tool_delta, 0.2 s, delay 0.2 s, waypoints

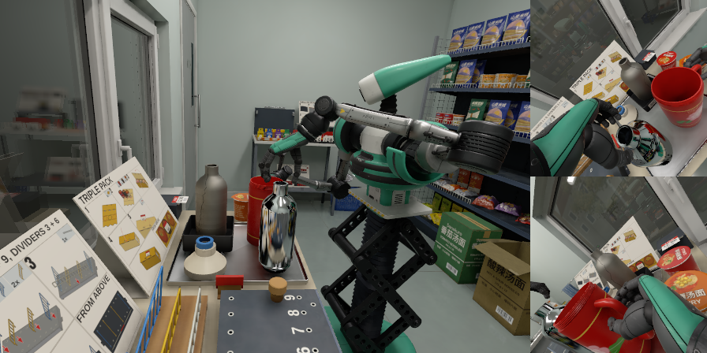R 15 360 1052, 9 13 -99, -100 0 -9, 27, tips 15 26 125, 21 67 125, 4 68 125, -13 68 122, -27 70 109. L 59 232 794, 0 100 0, 99 0 -17, 57, tips 15 -11 125, 21 -83 125, 4 -83 125, -13 -83 122, -28 -85 110. Base. Camera 519, 2 28 96, 100 -6 0

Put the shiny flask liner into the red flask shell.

R500500500500500500501t500500500i500500500m500500500r500500500l500500500 L500503513500500500499t500499499i500501500m500501500r500501500l501501500 B500500500
